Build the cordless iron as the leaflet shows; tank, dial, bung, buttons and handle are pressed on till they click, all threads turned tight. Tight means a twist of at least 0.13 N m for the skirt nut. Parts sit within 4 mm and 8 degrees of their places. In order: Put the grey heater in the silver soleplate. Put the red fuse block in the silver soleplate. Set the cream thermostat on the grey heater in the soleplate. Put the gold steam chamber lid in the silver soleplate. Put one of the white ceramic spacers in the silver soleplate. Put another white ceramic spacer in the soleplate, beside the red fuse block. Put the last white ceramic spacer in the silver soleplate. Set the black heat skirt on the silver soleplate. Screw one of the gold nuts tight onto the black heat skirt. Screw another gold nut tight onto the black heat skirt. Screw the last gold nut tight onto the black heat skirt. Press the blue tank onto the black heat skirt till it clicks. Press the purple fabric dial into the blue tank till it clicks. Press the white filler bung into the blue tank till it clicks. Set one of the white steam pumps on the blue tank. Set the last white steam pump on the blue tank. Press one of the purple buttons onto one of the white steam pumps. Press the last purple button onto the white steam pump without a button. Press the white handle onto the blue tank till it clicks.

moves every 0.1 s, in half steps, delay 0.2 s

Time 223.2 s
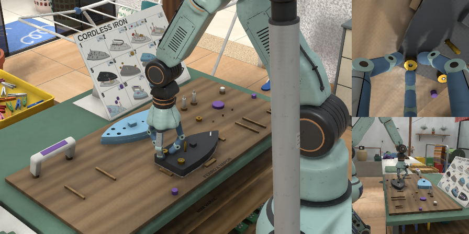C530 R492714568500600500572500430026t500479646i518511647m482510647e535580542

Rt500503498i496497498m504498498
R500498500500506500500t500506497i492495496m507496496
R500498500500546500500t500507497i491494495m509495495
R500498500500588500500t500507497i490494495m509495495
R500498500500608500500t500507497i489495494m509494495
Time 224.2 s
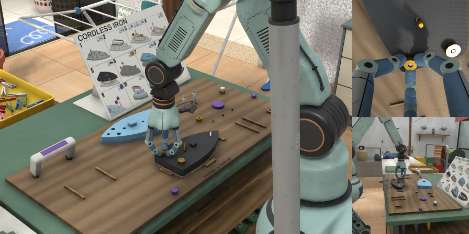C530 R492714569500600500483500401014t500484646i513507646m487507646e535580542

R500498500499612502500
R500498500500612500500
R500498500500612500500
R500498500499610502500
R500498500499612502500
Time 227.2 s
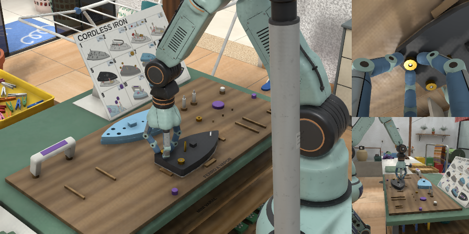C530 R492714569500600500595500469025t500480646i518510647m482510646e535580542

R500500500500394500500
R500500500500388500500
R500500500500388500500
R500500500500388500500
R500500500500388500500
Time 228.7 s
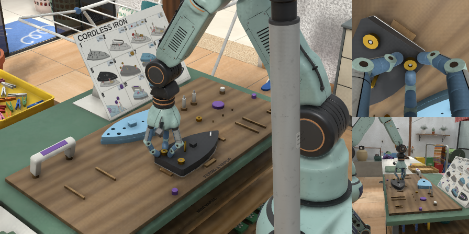C530 R492714568500600500409500541026t500479646i518510647m482511646e535580542

R500500500500390500500
R500500500500388500500
R500500500501390498500
R500500500501388498500
R500500500500388500500
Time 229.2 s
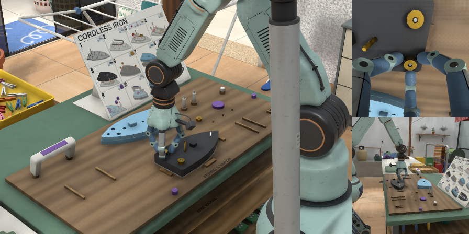C530 R492714568500600500413500451026t500479646i518510647m482511646e535580542

R500500500500390500500
R500500500500390500500
R500500500500388500500
R500500500500386500500
R500500500500390500500
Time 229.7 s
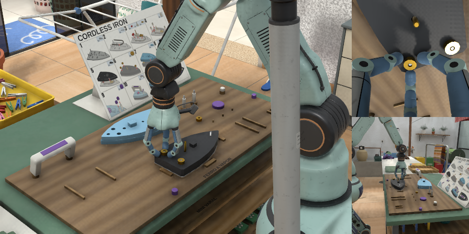C530 R492714568500600500499500400026t500479646i518510647m482511646e535580542

R500500500502396501500
R500500500502434501500
R500500500500476500500
hold
hold
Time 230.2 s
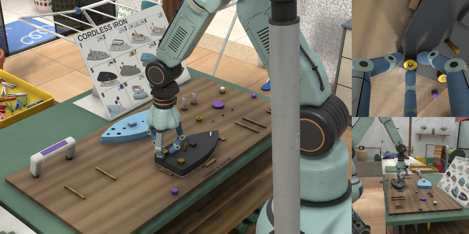C530 R492714568500600500572500430026t500479646i518510647m482511646e535580542

Rt500504501i495498500m504498501
hold
Rt500505500i495498500m504497500
Ri496498498m504497498
R500500500500508500500t500506497i492495496m508495496
R500498500500546500500t500507496i491494495m509495495
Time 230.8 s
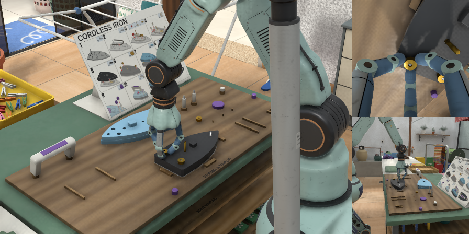C530 R492714568500600500572500430018t500483647i514509647m485509647e535580542

R499498502500588500500
R499498502500608500500t500507497i490495495m509494495
R500498500500610500500t500508496i488494494m510493494
R500498500500610500500t500509496i487493493m511492493
R502498501500612500500t500510496i487493493m512492493
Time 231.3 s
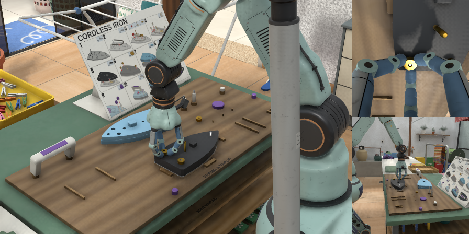C530 R492714569500600500525500403015t500484646i513507646m487508646e534580542

R502498501500614500500
R500498500500610500500
R500498500499610502500
R500498500499612502500
R500498500500612500500m511492493
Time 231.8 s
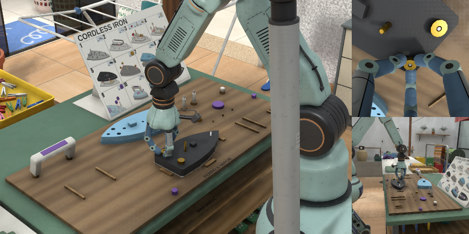C530 R492714569500600500429500429014t500485646i512508646m487508646e534580542

R500498500500612500500
R501498498500612500500t500509495i488493493m510492494
R503498499499612502500
R500498500499612502500
R500498500500612500500
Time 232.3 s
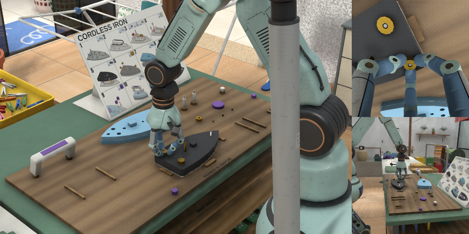C530 R492714569500600500403500526014t500485646i512508646m487508646e534580542

R500498500500610500500t500510495m511491493
R500498500499612502500
R500498500499612502500
R500498500500612500500
R500498500500612500500
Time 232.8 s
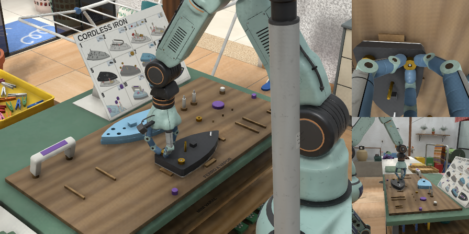C530 R492714569500600500474500597014t500485646i512508646m487507646e534580542

R500498500500612500500
R500498500500610500500
R498498499500612500500
R498498499500612500500
R500498500502612501500
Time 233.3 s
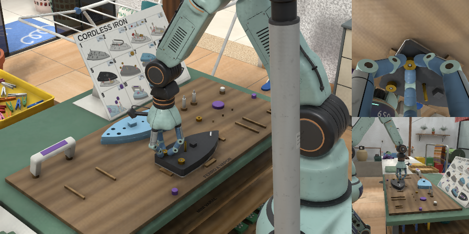C530 R492714569500600500570500571014t500485646i512508646m487507646e534580542

R500498500502612501500
R500498500499604502500t500508496i491494495m509494495
R500498500500564500500t500503499i497498499m503498499
R500498500500524500500t500499500i501501500m499500500
Rt500497500i503502500m497501500
